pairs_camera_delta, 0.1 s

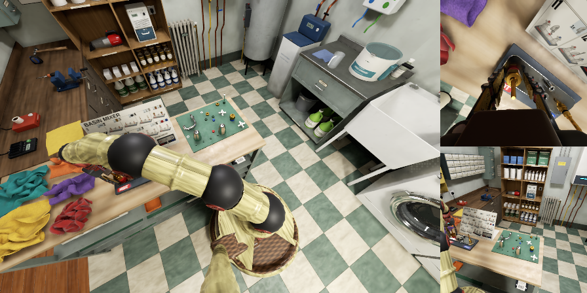R -567 164 808, -1 50 87, 42 -79 46, 47. Base. Camera 859, 1 -50 -86

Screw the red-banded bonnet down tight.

position x=-1 y=-1 z=+0 rotation rx=-0.4 ry=-13.8 rz=-23.8 | base forward=+0 left=+0 turn_left=+0.0
